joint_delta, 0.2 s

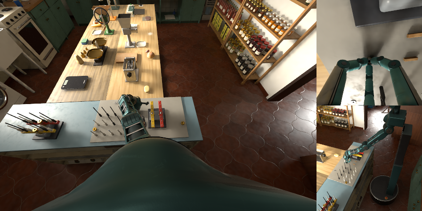R joints -20 41 29 -43 -55 -99, 589 116 25, 1 0 -100, -76 65 -1, 10, tips 0 -12 150, 12 7 151, -12 7 151. Torso joints 842. Base. Camera 99 -7 863, 53 -5 -85, -10 -100 0

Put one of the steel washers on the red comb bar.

R501474578522461458490t500501499i496498498m504498498 B500500500
